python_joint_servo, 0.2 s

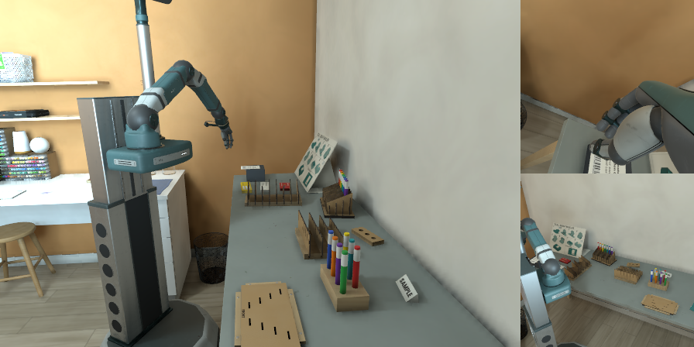R joints -94 50 80 13 -6, 1 690 209, 6 1 -100, -15 99 0, 14, tips 15 32 125, 21 61 125, 4 61 125. Torso joints 748. Base. Camera 1006 -911 534, -43 87 -26, 90 44 -2
arm.servo_j([-1.638, 0.880, 1.396, 0.219, -0.098])
arm.gripper.move(0.014)
arm.move_thumb(0.015, 0.032, 0.125)
arm.move_index(0.021, 0.061, 0.125)
arm.move_middle(0.004, 0.061, 0.125)
torso.move(0.748)
base.move(0.000, 0.000, 0.000)

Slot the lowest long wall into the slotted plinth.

arm.servo_j([-1.638, 0.876, 1.400, 0.218, -0.098])
arm.move_index(0.022, 0.061, 0.125)
base.move(0.012, -0.001, -0.093)
